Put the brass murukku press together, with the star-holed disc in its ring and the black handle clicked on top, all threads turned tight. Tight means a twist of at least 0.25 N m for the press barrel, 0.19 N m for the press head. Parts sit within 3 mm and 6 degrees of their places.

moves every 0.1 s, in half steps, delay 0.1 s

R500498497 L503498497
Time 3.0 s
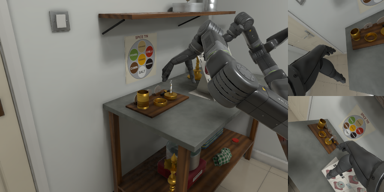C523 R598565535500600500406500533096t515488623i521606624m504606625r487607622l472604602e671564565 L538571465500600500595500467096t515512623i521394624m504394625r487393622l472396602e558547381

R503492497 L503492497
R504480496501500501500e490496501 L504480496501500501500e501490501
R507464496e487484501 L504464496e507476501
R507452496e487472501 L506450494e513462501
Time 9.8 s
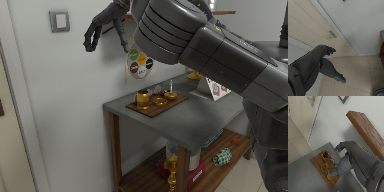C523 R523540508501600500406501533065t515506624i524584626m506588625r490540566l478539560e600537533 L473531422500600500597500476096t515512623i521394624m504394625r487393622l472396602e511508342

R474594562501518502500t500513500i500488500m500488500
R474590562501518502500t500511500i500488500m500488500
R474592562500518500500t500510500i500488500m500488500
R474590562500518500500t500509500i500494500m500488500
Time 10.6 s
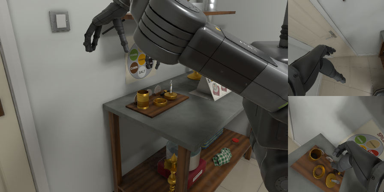C523 R512577533501600499416501554023t515527624i524565626m506566626r490540566l478539560e608546534 L473531422500600500597500476096t515512623i521394624m504394625r487393622l472396602e511508342

R474592559501518502500t500501500i500500499m500499500r501500500l501500500
R476590555501516502500t500501500r501500500
R478582545501514502500i500501500r500500501
R484568534501510502500r499500500
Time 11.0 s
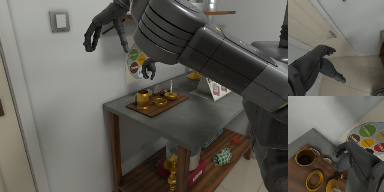C523 R507596545500600500423501564020t515529624i524564625m506564625r491540566l479539560e606551534 L473531422500600500597500476096t515512623i521394624m504394625r487393622l472396602e511508342

R490554519501506502500
R497542508
R500526503
R500514500
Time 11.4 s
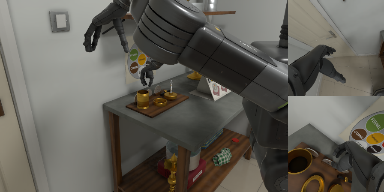C523 R505607549500600500425500567020t515529624i524564625m506564625r490540566l479539560e603554534 L473531422500600500597500476096t515512623i521394624m504394625r487393622l472396602e511508342

hold
R500500497
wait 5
R502494496
R503492495
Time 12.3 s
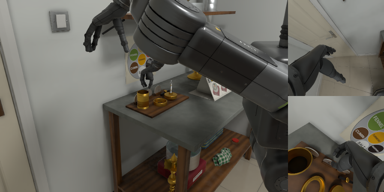C523 R505608549500600500425500567020t515529624i524564625m506564625r490540566l479539560e603555534 L473531422500600500597500476096t515512623i521394624m504394625r487393622l472396602e511508342

R502494496500502500500
hold
hold
R503498497
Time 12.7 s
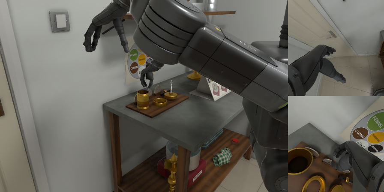C523 R505608549500600500426500567020t515529624i524564625m506564625r490540566l479539560e603555534 L473531422500600500597500476096t515512623i521394624m504394625r487393622l472396602e511508342

R508508501
R511522504t500503500i500499501m500497500
R511532504t500505500i500497501m500495500
R507530502500498500500i500496500m500495500
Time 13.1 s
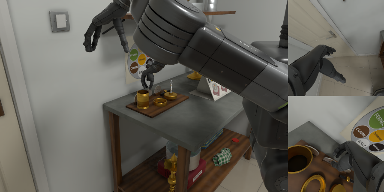C523 R506611550500600500426500567017t515531624i524564626m506563626r490540566l479539560e604555534 L473531422500600500597500476096t515512623i521394624m504394625r487393622l472396602e511508342

R504518499t500505500i500494500m500496500
Rt500503499i500497499m500498499
Rt500508498i499495499m500496498r500500498l500500498
Rt500503500i500496500m500497500r501500500l500500499
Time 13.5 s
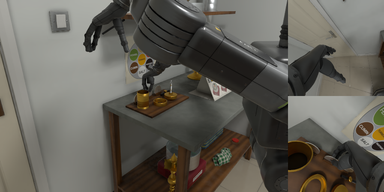C523 R507615550500600500425500567007t515536624i524558625m506558625r490540566l479539560e604556534 L473531422500600500597500476096t515512623i521394624m504394625r487393622l472396602e511508342

Rm500496501l500500501
Rt500496501i500496500r500500501l500500501
Ri500495500m500495500
Rt500506498i499497499m500498498r499500499l500500499
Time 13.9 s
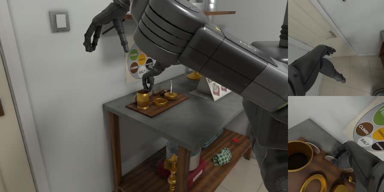C523 R507615550500600500425500567002t515537624i524554626m506554626r490540566l479539560e604556534 L473531422500600500597500476096t515512623i521394624m504394625r487393622l472396602e511508342

Rt501514496i499495498m500496497r500500497l501500497
Rt502519494i498494497m500495496
Rt502515494i498493496r500500497l501501497
Rt501515495i498491496m499492496r500500497l501500497
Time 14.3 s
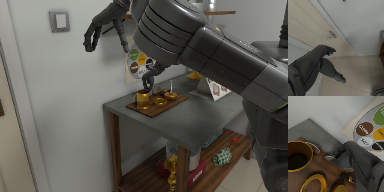C523 R507615550500600500425500567000t515540624i524553625m507553625r490540563l479539557e604556534 L473531422500600500597500476096t515512623i521394624m504394625r487393622l472396602e511508342

Rt501514495r500500497
Rr500500497l500500498
Rr500500497l500500498
R502486499
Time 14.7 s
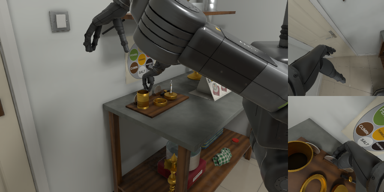C523 R507615550500600500425500567000t515540624i524553625m506553625r490540559l479539554e604556534 L473531422500600500597500476096t515512623i521394624m504394625r487393622l472396602e511508342

R502468499r500501498l500501498
R502456496496500495500
R507456489491500489500
R513470484482500479500r499501499l500501499
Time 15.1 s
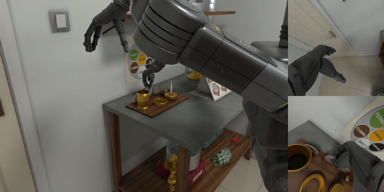C523 R507608549503600497426504567000t515540624i524553625m506553625r490540558l479540552e603554534 L473531422500600500597500476096t515512623i521394624m504394625r487393622l472396602e511508342

R516486479473500468500
R519500473466500460500
R522504471464500457500i498492497r500502499l500501499
R524504469462500456500
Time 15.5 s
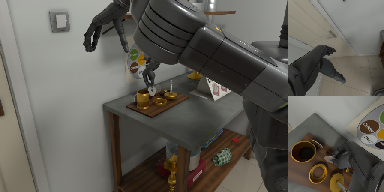C523 R511607545524595479429532563000t515540624i524553625m506553625r490541557l478541551e597554533 L473531422500600500597500476096t515512623i521394624m504394625r487393622l472396602e511508342

R524506466461500454500
R522508468462500459500
R522512471466500463500
R519516476475500471500
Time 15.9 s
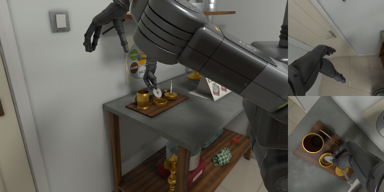C523 R516608538549575455444566550000t515540624i524553625m506553625r490543556l478542551e584555529 L472531422500600500597500476096t515512623i521394624m504394625r487393622l472396602e511508342

R513522484486500480500
R508520491494500490500
R506514495496500495500
R505506496
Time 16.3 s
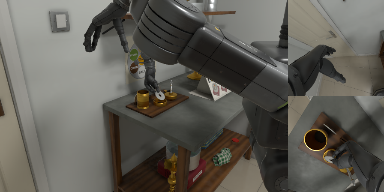C523 R519612535558563448453578542000t515540624i524553625m506553625r490543556l478542551e577558526 L473531422500600500597500476096t515512623i521394624m504394625r487393622l472396602e511508342

hold
hold
hold
R503506497
R505516496
